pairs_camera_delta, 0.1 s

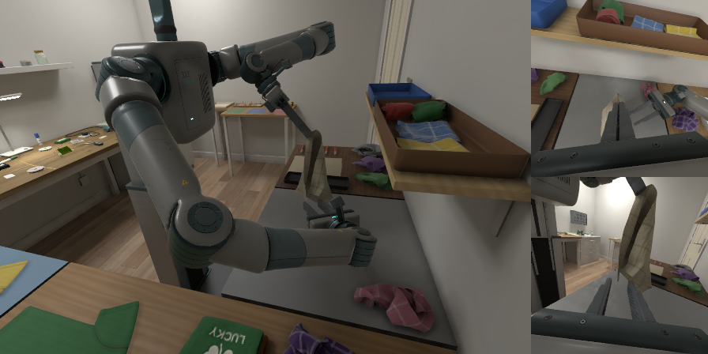R 151 89 799, -19 -24 95, 98 -15 16, 37. L 132 -137 792, 66 75 9, -15 24 -96, 2. Camera 1377, -5 -89 -46

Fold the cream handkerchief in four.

R: position x=+0 y=+0 z=+0 rotation rx=+0.0 ry=+0.1 rz=+0.0 | L: position x=+0 y=+0 z=+0 grip=-2
